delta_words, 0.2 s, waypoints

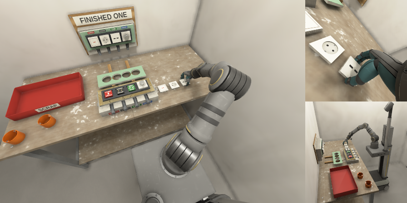R 232 622 607, 0 100 0, -34 0 94, 54, tips 13 6 105, 20 73 105, 6 73 105. Base. Camera 641, 0 82 57, 100 0 0

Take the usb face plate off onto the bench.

R down 2 tipaway 0 close 13t501505500i500497500m500497500
